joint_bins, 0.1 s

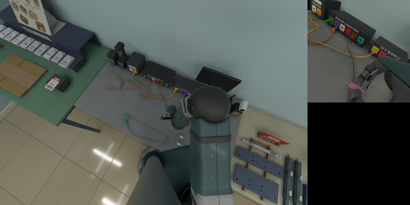R joints -80 56 127 -37 27, 107 439 60, -27 7 -96, 52 85 -8, 0, tips 17 35 106, 20 55 108, 7 45 63. Torso joints 778. Base. Head 77 69. Camera -47 228 903, 8 35 -93, 97 -23 0

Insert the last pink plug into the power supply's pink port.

130 125 129 132 133 0 128 128 128 128 128 128 128 128 128 128 128 128 128 128 128
